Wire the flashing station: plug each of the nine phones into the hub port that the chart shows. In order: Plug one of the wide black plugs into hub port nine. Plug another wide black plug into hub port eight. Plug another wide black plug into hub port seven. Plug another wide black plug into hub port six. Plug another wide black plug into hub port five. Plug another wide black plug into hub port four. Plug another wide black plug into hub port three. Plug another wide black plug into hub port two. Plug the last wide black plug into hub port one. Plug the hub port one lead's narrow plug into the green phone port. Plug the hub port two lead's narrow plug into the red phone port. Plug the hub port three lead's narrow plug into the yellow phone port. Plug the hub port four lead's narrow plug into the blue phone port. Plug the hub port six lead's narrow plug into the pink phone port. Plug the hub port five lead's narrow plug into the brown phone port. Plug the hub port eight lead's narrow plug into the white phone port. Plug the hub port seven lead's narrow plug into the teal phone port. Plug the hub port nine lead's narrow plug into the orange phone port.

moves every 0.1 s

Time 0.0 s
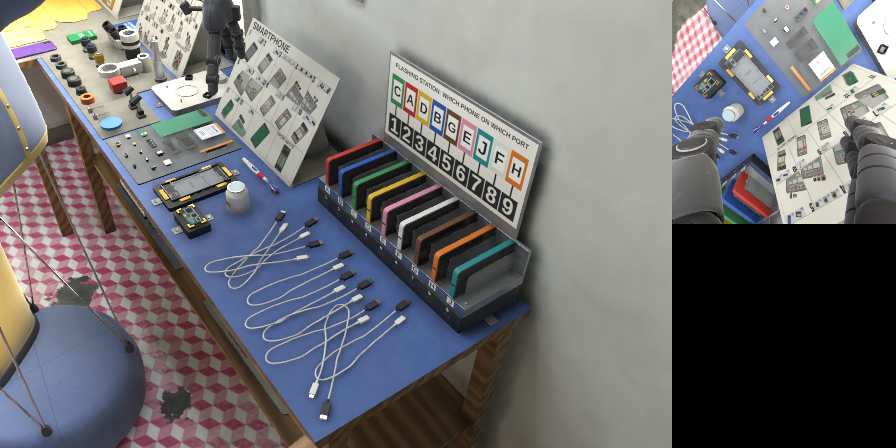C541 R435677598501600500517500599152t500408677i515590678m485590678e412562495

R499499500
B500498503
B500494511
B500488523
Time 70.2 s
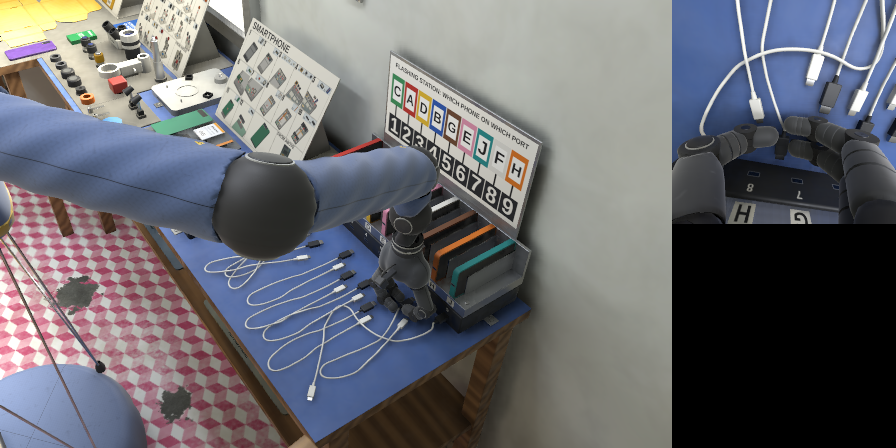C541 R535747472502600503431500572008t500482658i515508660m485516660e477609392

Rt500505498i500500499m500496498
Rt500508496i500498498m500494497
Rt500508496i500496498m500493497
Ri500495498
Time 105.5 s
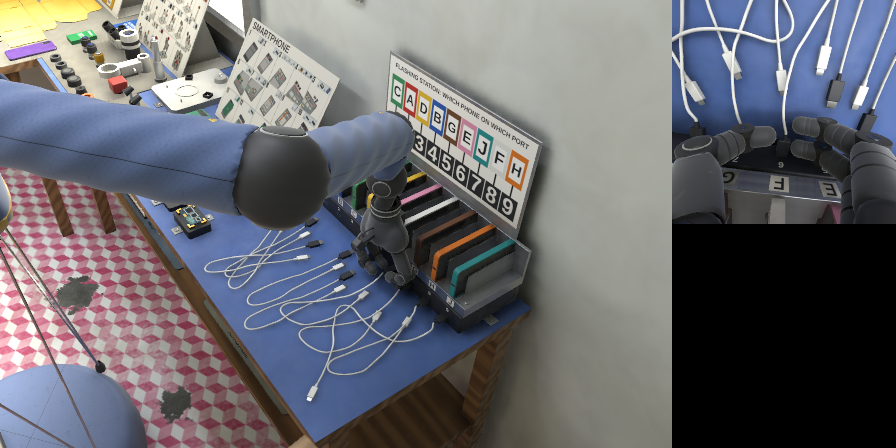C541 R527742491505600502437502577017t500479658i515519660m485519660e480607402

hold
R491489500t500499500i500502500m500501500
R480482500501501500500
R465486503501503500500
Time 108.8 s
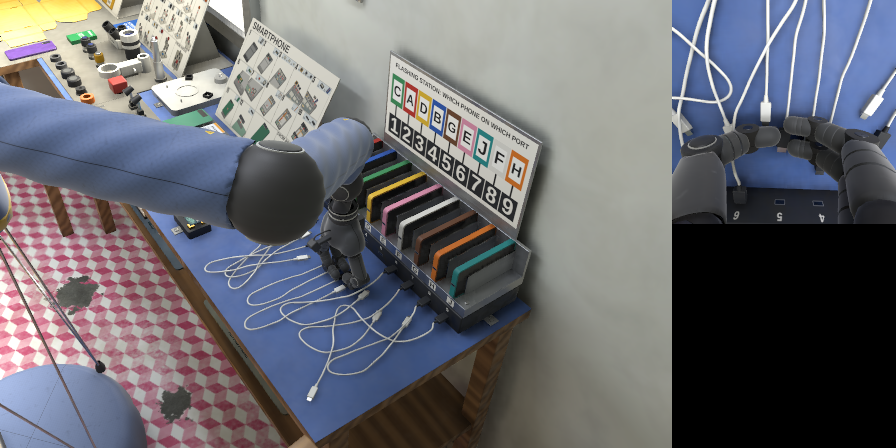C541 R505745493503600502443500582005t500484658i515508659m485515660e479609398

Rt500504498i500498499m500495498
Rt500505498m500494498
Ri500498499
hold
Rt500506497m500493497
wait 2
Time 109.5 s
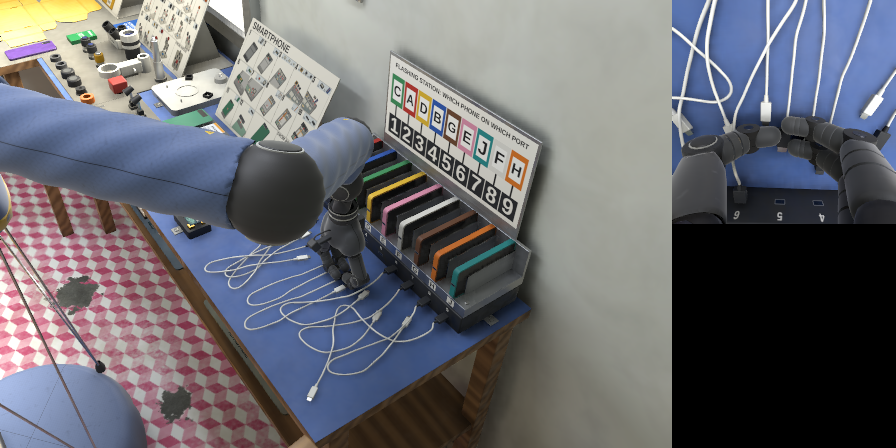C541 R505745493503600502443500582003t500485659i515506658m485515661e479609398

R506498506
R513497512e506499516
R517497515e507497520
R517498515500500500500
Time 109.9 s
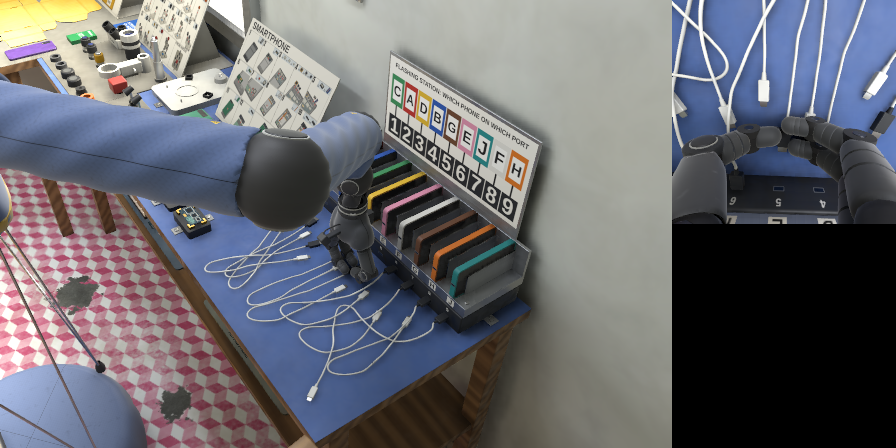C541 R511745498503600502443500582003t500485659i515506658m485516661e481608404

R515498513
R512499511
R506500506
R501499502t500504497
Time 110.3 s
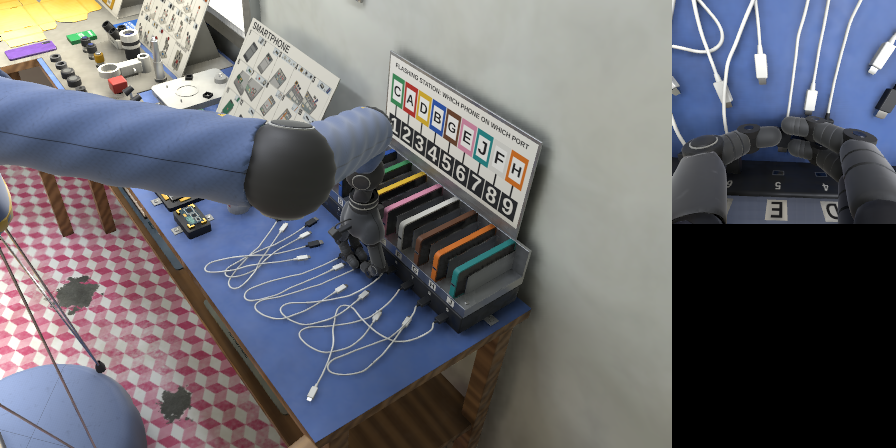C541 R516745501502600502443500583003t500485659i515506658m485516661e482609409

hold
hold
hold
hold
Rt500503499m500495498
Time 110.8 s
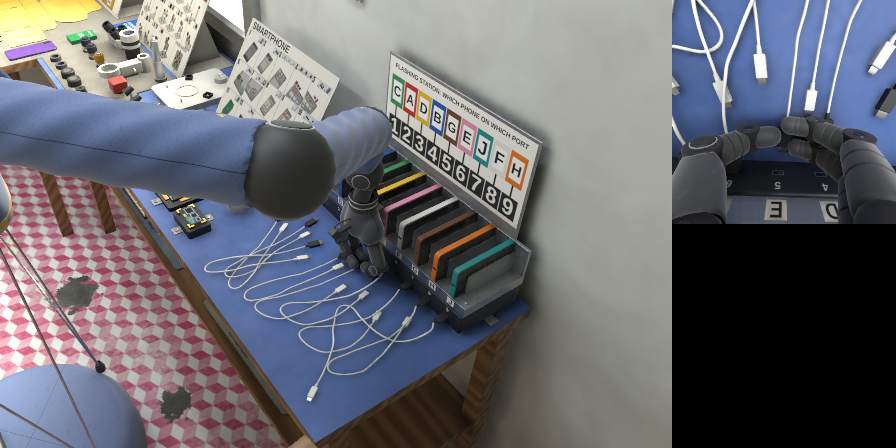C541 R515745502503600502443500582003t500485659i515506658m485516661e482609409

Rt500501500m500499500
Rt500499500i500501500m500501500
Rt500497500i500503500m500503500
Rt500496499i500505500m500505500
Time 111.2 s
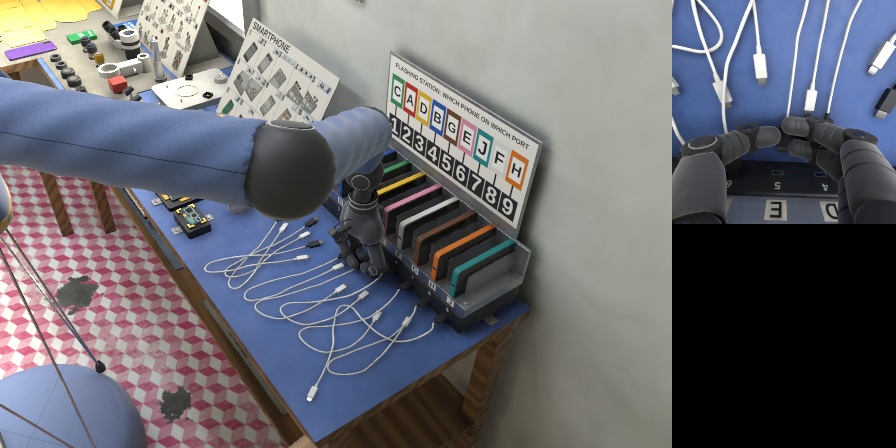C541 R515745502503600502443500582004t500484659i515506658m485516661e482609409

Rt500493500i500511501m500507500
Rt500495500i500511502m500503500
Rt500497500m500501499
Ri500505501
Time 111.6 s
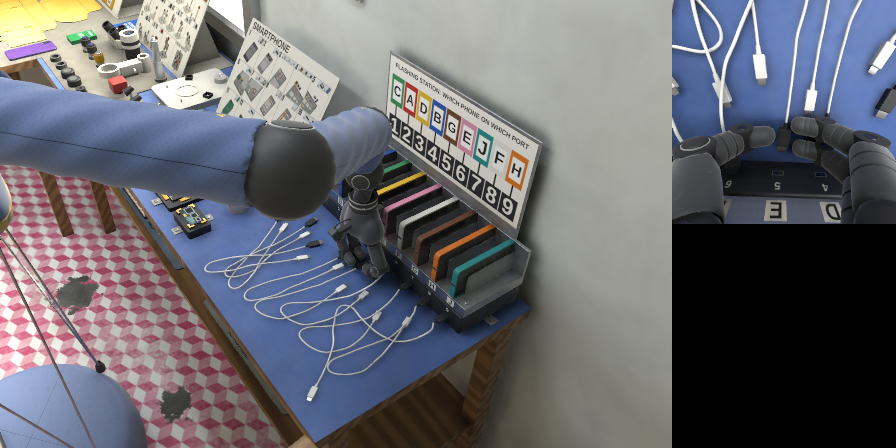C541 R515745502503600502443500582019t500478659i515518659m485521661e482609409

hold
hold
hold
R498500500500503500500
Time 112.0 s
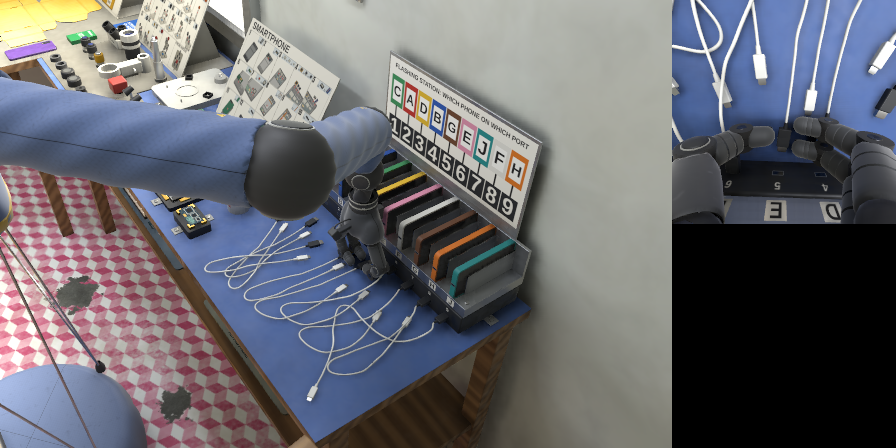C541 R515745502503600502443500582020t500478658i515520660m485521660e482609409

R496502500500506500500
R494503499500505500500
R493501498
Ri500501501
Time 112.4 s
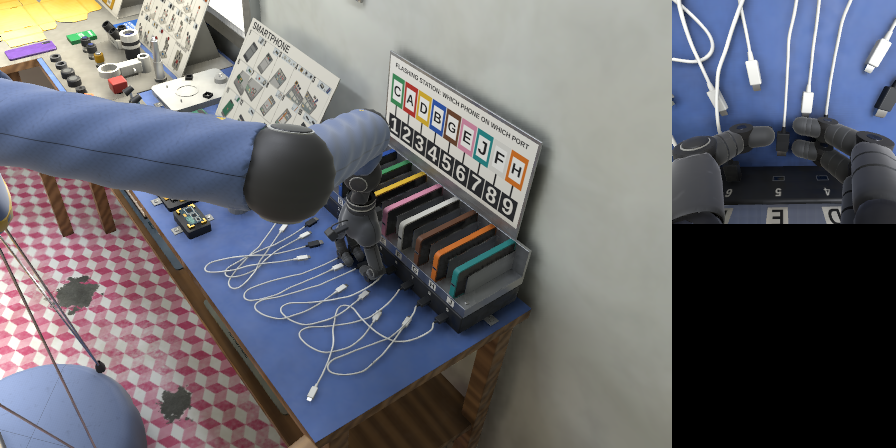C541 R514746501502600502449499586020t500477659i515519659m485521660e482610408

R497501499
Ri500502502
hold
Ri500503502
R498501499
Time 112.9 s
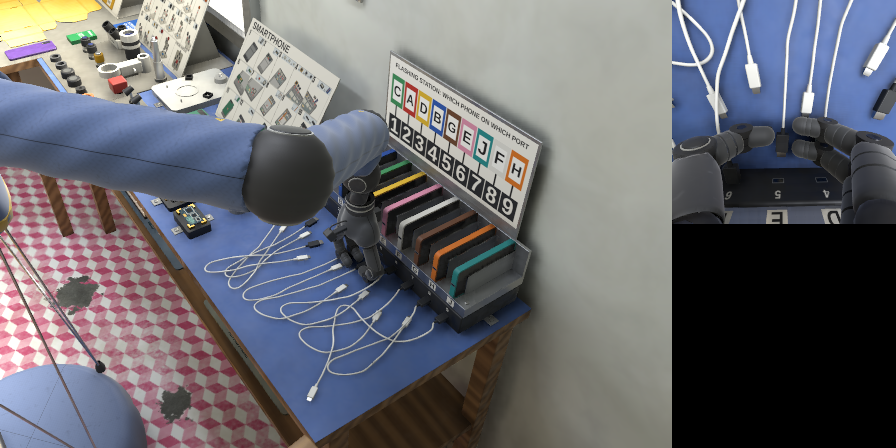C541 R513746501502600503449499586020t500477659i515519659m485521660e482610407

R497501498499499499500i500504503
hold
hold
hold
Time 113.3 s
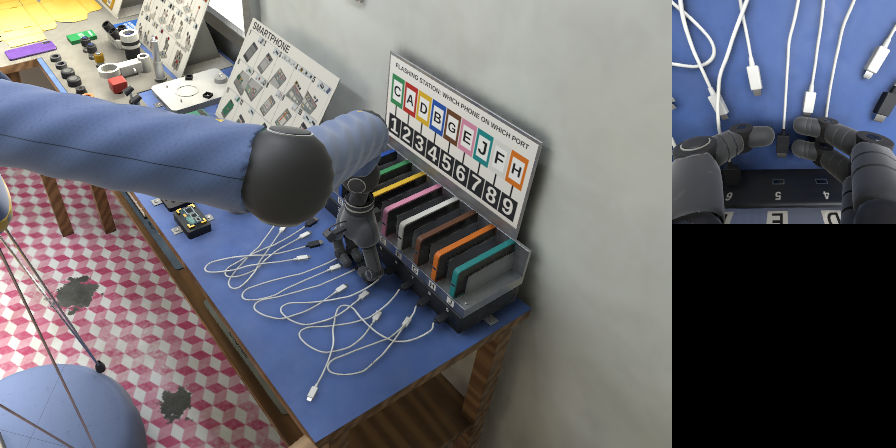C541 R513746501502600502448499585020t500477659i515520660m485521660e482610407

hold
hold
Ri500504502
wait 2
R498500500
R498500500499499499500
